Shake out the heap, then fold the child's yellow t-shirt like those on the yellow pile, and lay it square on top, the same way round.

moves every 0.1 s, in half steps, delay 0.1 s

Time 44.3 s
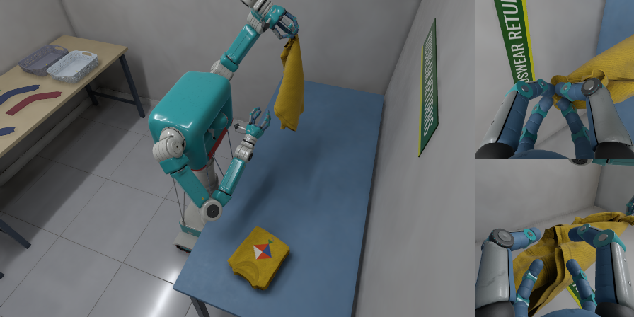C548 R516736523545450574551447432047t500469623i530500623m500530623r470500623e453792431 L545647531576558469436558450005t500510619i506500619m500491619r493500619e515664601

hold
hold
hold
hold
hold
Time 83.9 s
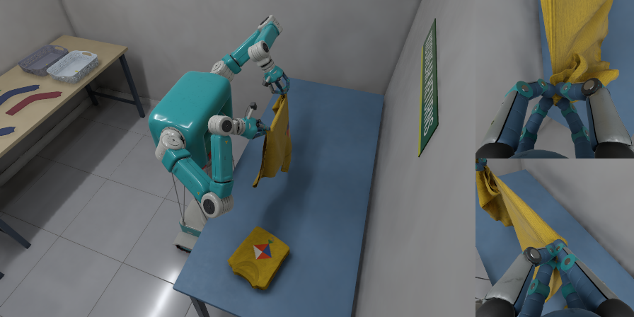C548 R514709466576550540509554416000t500498624i506500628m500510629r495500628e467743406 L541714532553582479420541457005t500510619i506500619m500491619r493500619e528680613

hold
hold
hold
hold
hold
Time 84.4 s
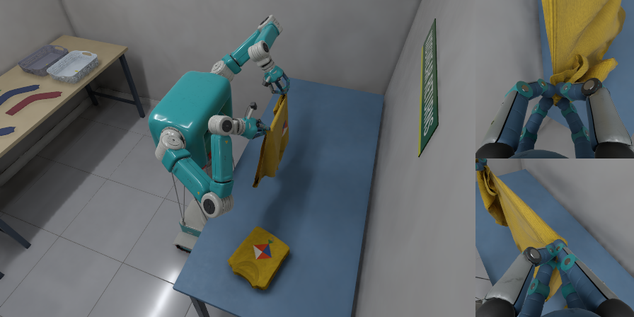C548 R514709466576550540509553416000t500498624i506500628m500510629r495500628e468743407 L541714532553582479420541457005t500510619i506500619m500491619r493500619e528681613

hold
hold
hold
hold
hold
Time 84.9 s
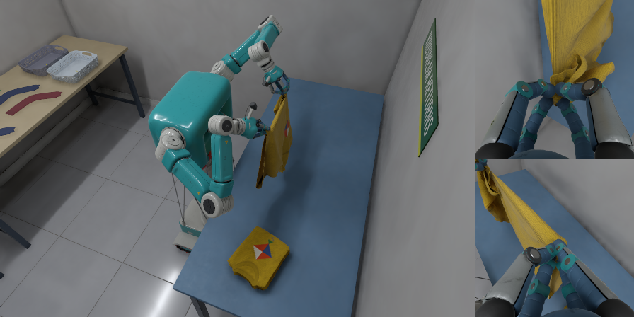C548 R514709466576550540509554416000t500498624i506500628m500510629r495500628e468743407 L541714532553582479420541457005t500510619i506500619m500491619r493500619e528680613

hold
hold
hold
hold
R498498500 L498498500
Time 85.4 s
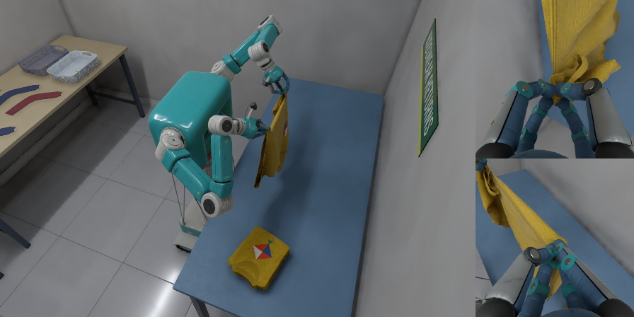C548 R514709466576550540509554416000t500498624i506500628m500510629r495500628e468743407 L540714532553582479420541457005t500510619i506500619m500491619r493500619e528680613

R498508500e494508494 L498508500e512524494
R498526500e486518486 L498524500e526558488
R500542498e480528480 L500540500e530578484
R500548500e478534480 L500550500e528582484
R498550500e478536480 L500550500e526578486
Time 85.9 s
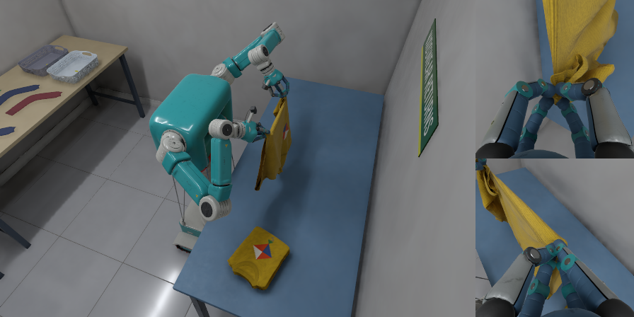C548 R514715466576551540509553416000t500498624i506500628m500510629r495500628e465746404 L540720532553582479419541457005t500510619i506500619m500491619r493500619e532691611

R496546502e480532482 L498544502e520570488
R498536500e484524484 L498536502e516564488
R498522500e488512486 L498522502e512554486
Re488498490 L498506500e510532488
hold
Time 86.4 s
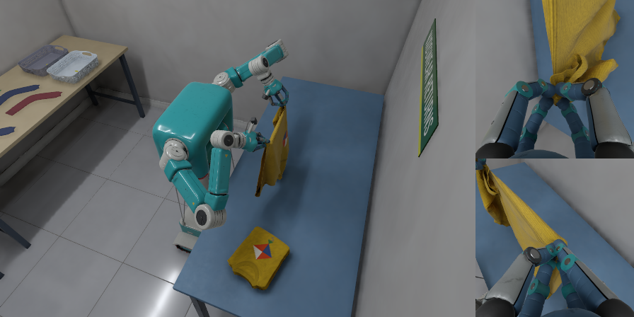C548 R514727466576551540509553416000t500498624i506500628m500510629r495500628e460754399 L541732532553582479419540457005t500510619i506500619m500491619r493500619e538709608

hold
hold
hold
hold
hold
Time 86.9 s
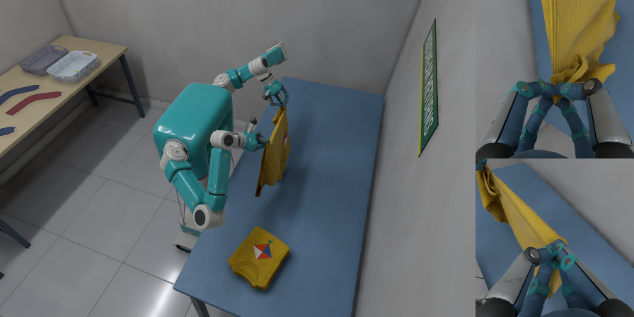C548 R514727466576551540509553416000t500498624i506500628m500510629r495500628e459753399 L541732532553582479419540457005t500510619i506500619m500491619r493500619e538711607

hold
hold
hold
hold
hold
hold
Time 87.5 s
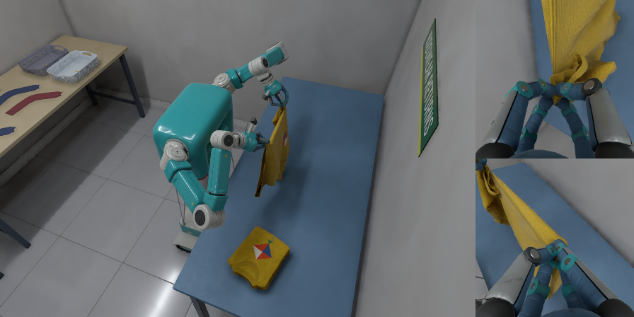C548 R514727466576551540509553416000t500498624i506500628m500510629r495500628e459753399 L541732532553582479419540457005t500510619i506500619m500491619r493500619e538711607

hold
hold
hold
hold
hold
hold
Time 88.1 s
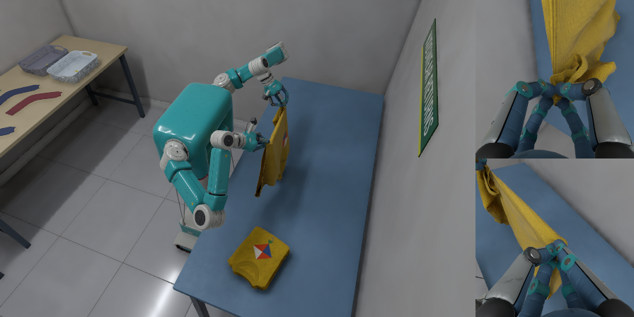C548 R514727466576551540509553416000t500498624i506500628m500510629r495500628e459753399 L541732532553582479419540457005t500510619i506500619m500491619r493500619e538711607

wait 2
R492498504498498502500 L492496504500500502500
R486496506498494504500 L486496506502500504500e492488506
R480496508496492504500 L482496508504500506500e488482508
R478496508494492506500 L478496508504500508500e488480508
R476496508494490508500 L476498510504500510500e488480510
R474496510494486508500 L474498512504500512500e484478512
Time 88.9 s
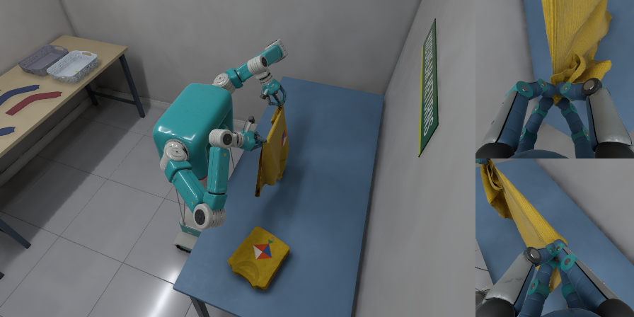C548 R511727468572555543512551415000t500498624i506500628m500510629r495500628e460751399 L537732533549585481418538458005t500510619i506500619m500491619r493500619e536707608

R468496512492484510500 L468498514506500514500e480474514
R464496514490482512500 L464498516506498516500e480474512
R458494518488480514500 L460496518506498518500e486482508
R456496520488478514500 L456496520508500518500
R452496520488476516500e500466502 L452498520510500520500e498494498
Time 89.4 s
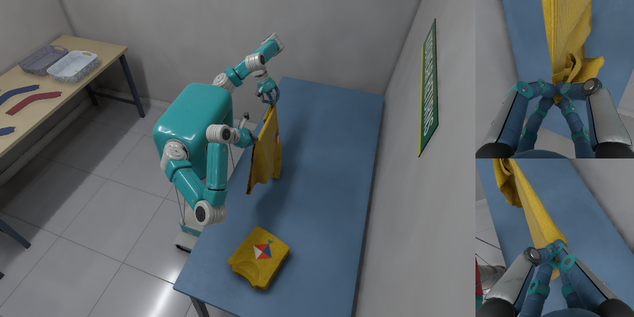C548 R502727471559565548520546413000t500498624i506500628m500510629r495500628e461746400 L528732537537592485413528459005t500510619i506500619m500491619r493500619e532701611

R448496520486474518500e490454496 L450498520510500522500e496494500
R446496522486474518500e482444496 L448496522510500522500
R446496524486472518500e490454500 L446496524510498524500
R448494522486472518500e496456506 L448498524510500524500
R450496522486474518500e500456510 L450500522508500522500
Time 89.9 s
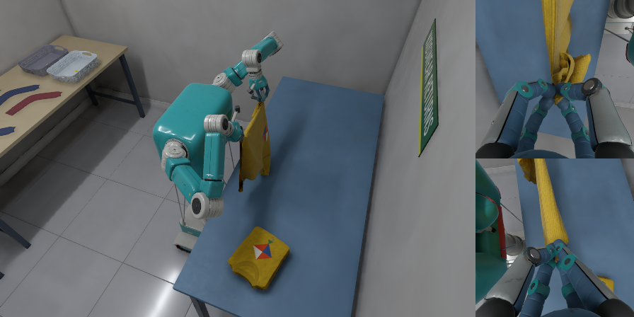C548 R488727477535579550534539414000t500498624i506500628m500510629r495500628e459734400 L514732543518598493409514461005t500510619i506500619m500491619r493500619e530699611

R452496522486476516500e508464514 L452498520508500522500
R454496520488478514500e508470514 L454498520508498520500
R458498518490480514500e500466512 L458498518508500518500
R462498516490482514500 L462498514508500516500
R466498514490484512500 L468498512506500514500
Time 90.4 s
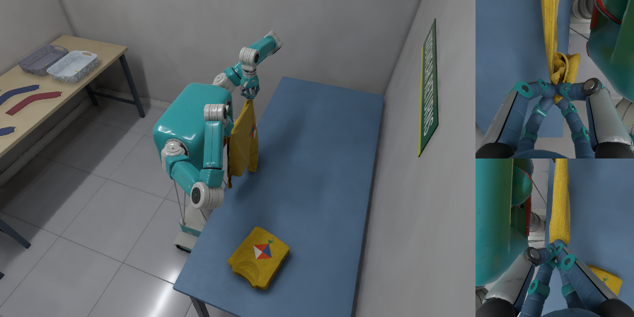C548 R475727482512589545547535419000t500498623i506500628m500510629r495500628e460724403 L501732548498600501408499461005t500510619i506500619m500491619r493500619e530699611

R472498512492484510500 L472498512504500514500
R476496512494488508500 L476498512504500512500
R480496510494490506500 L480498508504500508500
R482498508496492506500 L482498506504498506500
R484498506496492506500 L484498506504500506500
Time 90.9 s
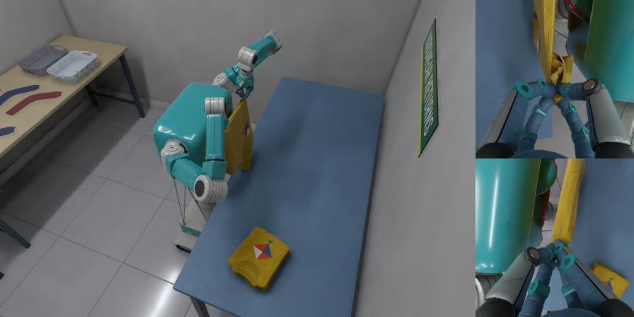C548 R467727485499592539555533423000t500498623i506500628m500510629r495500628e464720407 L494732551487599505409490461005t500510619i506500619m500491619r493500619e530699611

R490498504 L492498504502500504500
hold
hold
hold
hold
